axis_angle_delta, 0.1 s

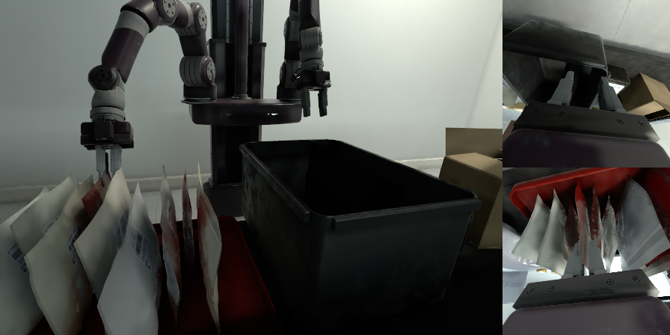R 484 -419 183, 51 1 -86, -2 100 0, 14. L 332 143 302, 31 1 -95, -1 100 1, 47. Camera 1060 -273 394, -91 27 -32, 27 96 3

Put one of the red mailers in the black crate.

right position: 1.8 0.1 0.1; rotation: -0.39 -0.92 -0.11 0.2
left position: -3.7 0.7 0.6; rotation: -0.10 1.00 -0.02 5.8
